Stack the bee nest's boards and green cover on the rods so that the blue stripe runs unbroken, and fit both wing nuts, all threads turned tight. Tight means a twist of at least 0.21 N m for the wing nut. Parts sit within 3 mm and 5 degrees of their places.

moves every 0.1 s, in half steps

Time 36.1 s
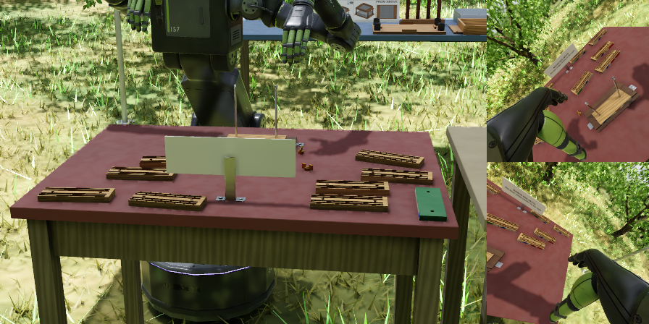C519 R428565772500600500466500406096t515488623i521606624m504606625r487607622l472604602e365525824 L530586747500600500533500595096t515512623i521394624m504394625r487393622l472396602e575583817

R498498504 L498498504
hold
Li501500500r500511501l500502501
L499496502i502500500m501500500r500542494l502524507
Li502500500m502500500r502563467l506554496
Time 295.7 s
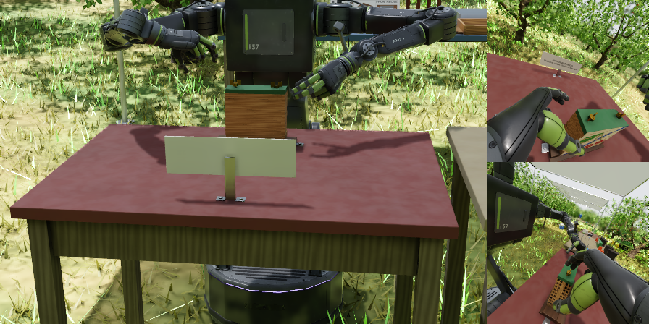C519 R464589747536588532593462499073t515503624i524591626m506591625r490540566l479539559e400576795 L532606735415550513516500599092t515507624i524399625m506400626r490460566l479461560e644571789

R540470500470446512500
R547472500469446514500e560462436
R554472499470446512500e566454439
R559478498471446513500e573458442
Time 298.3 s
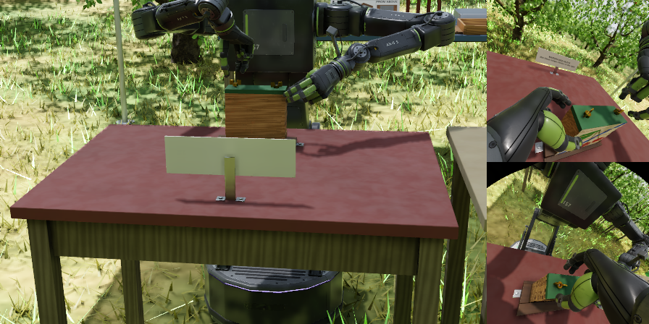C519 R487595743500600500558500582047t515516625i524578626m506576625r490540566l479539559e427564772 L526610736415550515518500598065t515494625i524415626m506413626r490460566l479461560e641574784

Rt500509500i500488500m500488500 L463524513500504500500t500489500i500510500m500512500
Rt500509500i500487500m500488500 L468520511t500490500i500511500m500512500
Rt500510500i500494500m500494500 L480512508t500501500i499501500m500501500
Rt500510500i500494500m500494500 L490504506501502498500t501491499i499505499m500505498r500500499l500500499
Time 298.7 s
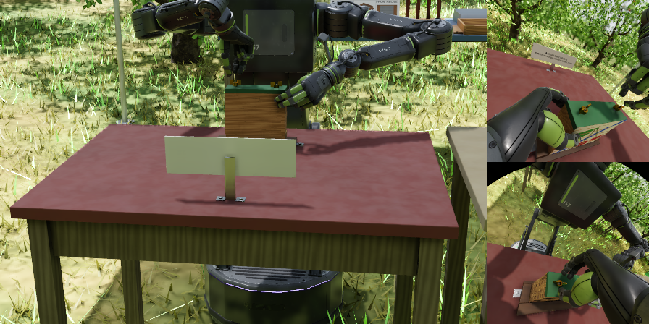C519 R487595743500600500558500582022t515527625i524565626m506564626r490540566l479539559e427564772 L521614737415549516519500598054t515489625i524420626m506420626r490460566l479461560e638579779

Rt500505499i499495499m500496499 L495502506t502476496i498512498m500510497r500500497l501500497
Rt500501500i500497500m500498500 Lt503464491i498519496m499517495
Rt501508498i499495499m500496499r500500499 L497498505500500500500t503466491r500500497l501499497
Rt500501500i501500500m500500501r500499500 Lt503465491i498522496m500519495r500500497l501500497
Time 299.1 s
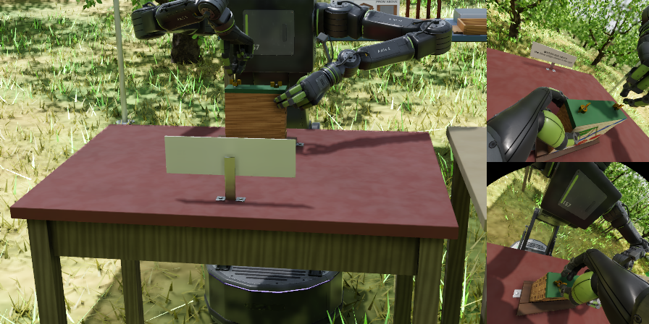C519 R487595743500600500558500582010t516534624i523559625m506559625r490540566l479539559e427564772 L521614738415550517519500598050t515485624i524420625m506420625r491460563l479461556e638579779

Rt500507498i500497499m500497499r500500499 L498498504
Rt499498501i500502500m500502500r500500501 Lr500500497l500500498
Lt503465490r500500497l500500498
hold
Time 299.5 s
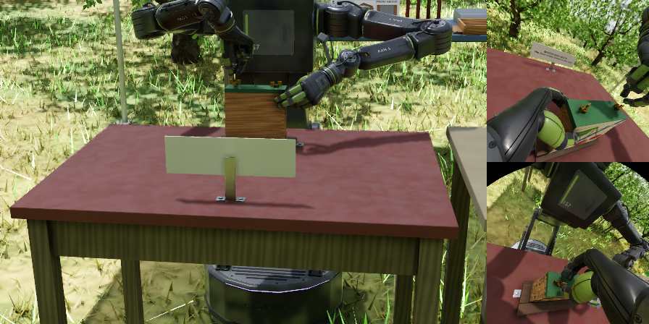C519 R487595743500600500558500582012t515533624i523561625m506561625r490540566l479539559e427564772 L521614738415550517519500598049t515486624i524421626m507421625r491460559l479461553e638579779

R499506502500502500500 Lt503464490r499499498l500499498
R501516503500504500500
R500522504
R498522504 Lr500499499l500499499
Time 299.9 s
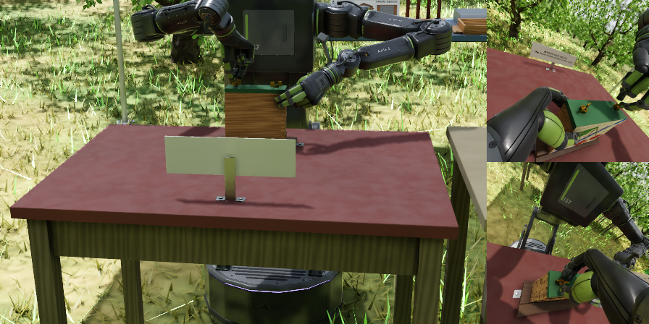C519 R487599744500600500559500581013t515533624i523561625m506561625r490540567l479539559e426566772 L521614738415550517519500598049t515486624i524421626m506421625r490460557l479460552e638579779

R499520502 L498500504
R499518502 L498502504
R498512504 Lr500498499l500499499
R496504503 L498502504
